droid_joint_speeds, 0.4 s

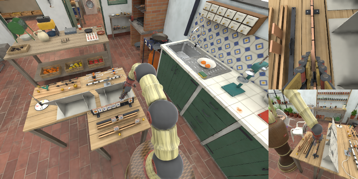R joints 14 38 38 63 34 50 -122, 697 -39 192, 4 43 -90, 99 -11 -1, 7. Torso joints 414. Base. Camera 48 154 1101, 57 -30 -77, -46 -89 0

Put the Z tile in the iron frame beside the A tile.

[0.00, 0.15, 0.03, -0.09, 0.05, -0.08, -0.08, 1.00, 0.000, 0.000, 0.000, 0.000]
